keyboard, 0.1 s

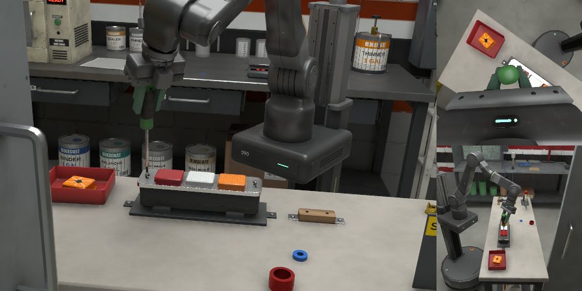R -135 308 1024, -22 92 33, 83 0 56, 33. Base. Camera 546, 2 36 93, 100 -5 0

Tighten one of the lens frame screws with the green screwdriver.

> q10 x10
